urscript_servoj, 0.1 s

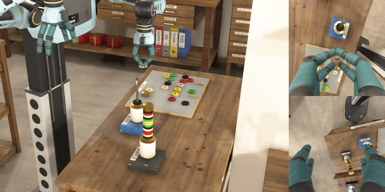R joints 171 81 -138 114 -67 115 123, 343 -379 452, 0 0 -100, 0 100 0, 112, tips 19 -66 131, 19 66 131, -19 66 131, -19 -66 131. L joints 79 22 -76 99 80 -95 101, 446 6 266, 4 -10 -99, -90 -43 1, 0, tips 20 4 128, 19 -8 129, -19 -11 130, -19 12 130. Torso joints 871. Base. Camera 1265 -1345 953, -45 76 -47, 85 52 1
servoj([2.9828, 1.4222, -2.4111, 1.9972, -1.1710, 2.0111, 2.1537]) # right
rq_move(0) # right
set_thumb([0.019, -0.066, 0.131]) # right
set_index([0.019, 0.066, 0.131]) # right
set_middle([-0.019, 0.066, 0.131]) # right
set_ring([-0.019, -0.066, 0.131]) # right
servoj([1.3708, 0.3796, -1.3289, 1.7292, 1.3975, -1.6527, 1.7545]) # left
rq_move(255) # left
set_thumb([0.020, 0.004, 0.128]) # left
set_index([0.019, -0.008, 0.129]) # left
set_middle([-0.019, -0.011, 0.130]) # left
set_ring([-0.019, 0.012, 0.130]) # left
set_torso([0.871])
set_base([0.000, 0.000, 0.0000])

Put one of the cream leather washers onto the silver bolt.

servoj([2.9831, 1.4224, -2.4109, 1.9969, -1.1699, 2.0108, 2.1540]) # right
servoj([1.4210, 0.2235, -1.3118, 1.5819, 1.4022, -1.6737, 1.7715]) # left
set_thumb([0.019, -0.004, 0.124]) # left
set_index([0.019, 0.009, 0.119]) # left
set_middle([-0.019, 0.008, 0.119]) # left
set_ring([-0.019, -0.009, 0.119]) # left
set_base([0.000, 0.000, -0.0002])
